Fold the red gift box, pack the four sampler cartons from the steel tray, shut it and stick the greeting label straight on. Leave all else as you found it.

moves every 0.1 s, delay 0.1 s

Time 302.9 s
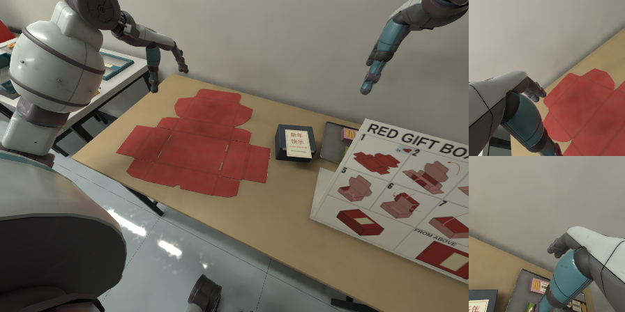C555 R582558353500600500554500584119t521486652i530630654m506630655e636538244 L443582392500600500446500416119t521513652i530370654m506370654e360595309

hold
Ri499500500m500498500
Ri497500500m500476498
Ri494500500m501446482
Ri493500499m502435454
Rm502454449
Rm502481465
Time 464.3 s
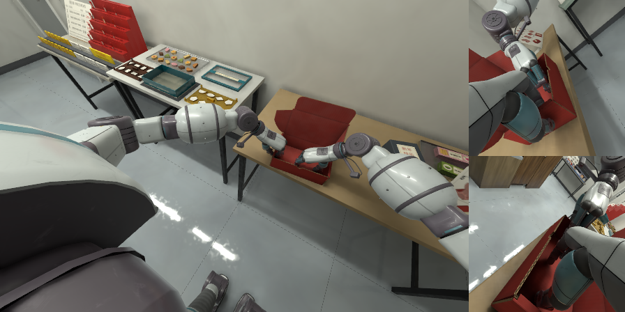C555 R581673357505598517405499531039t520517653i521599654m508554593e630600236 L546667372521596517407515534000t523453652i524430654m509444580e404603345

R501513499 L501519501499500506500
Ri501498501 L501523501499500507500t502474489i505528487m500500499
L501525501499500507500
L501526501
L500525501
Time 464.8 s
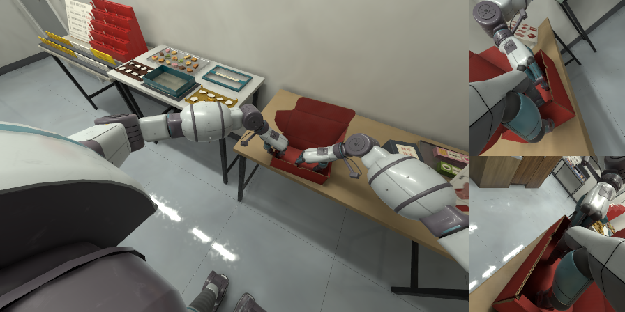C554 R582673358504598517405499532039t519517653i521599655m508554593e630601238 L546668374513597518406507534000t523453651i526430654m509444578e409603348

Ri502499500
hold
hold
hold
hold
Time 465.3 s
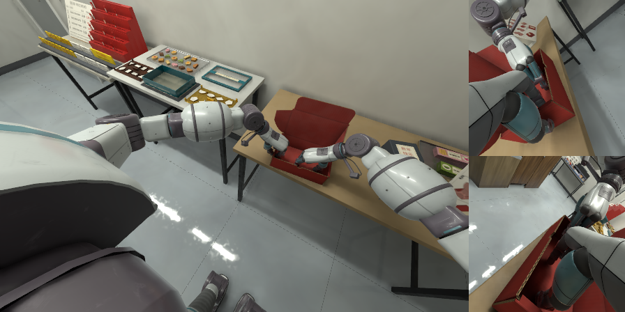C554 R582673357505598517405499532039t519517653i521599655m508554593e630600237 L546668373513597518406506534000t522453651i526430654m509444577e409603348

L500520501499500503500t502483494i502517493m500500501
L500516501499500504500t500497499i500503499
Ri503499500 L501512500499500504500t500501500i500499500
L501506501499501504500m500500501
Rt506502500 L502495505494504504500t501500500i500499500
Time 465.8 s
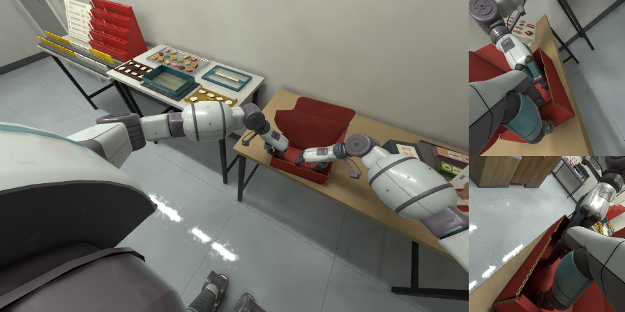C555 R581673357505598517405499532039t519517653i521599655m508554593e630600237 L546668373510598518406504533000t522455651i526429654m509443576e409602348

L503480510488507504500t501500500
Ri501498500 L505461515485505504500t501503500i500497500e520480518
L502453517484499504500t499509500i498490500m500501506
L486461521486492502500t499514501i497486501m500503509
Ri500497500 L466477525489487500500t499514501i497486500m500502509
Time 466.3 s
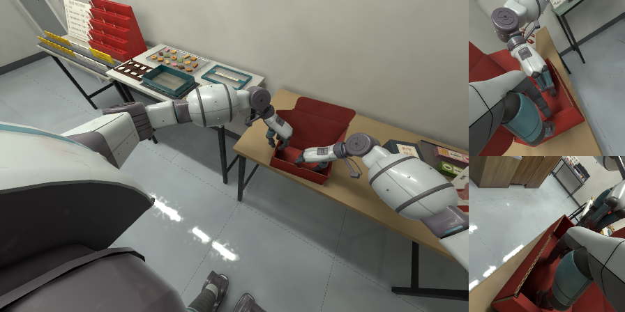C555 R581673357504598517405499532039t521518653i523600654m508554593e629600236 L546651377505600498407506537008t522462652i525421654m509445581e415595354

L452486528491484498500t500513501i498488500m499500507
Rt504501501 L449488529492483497500t500512501i499489500m499499506e454485489
Ri500496501 L455490531492483497500t500512500i499489500e459484489
L464493532492482497500t500512500i499489500
Ri500498500 L480496535492482497500t500511500i499489500
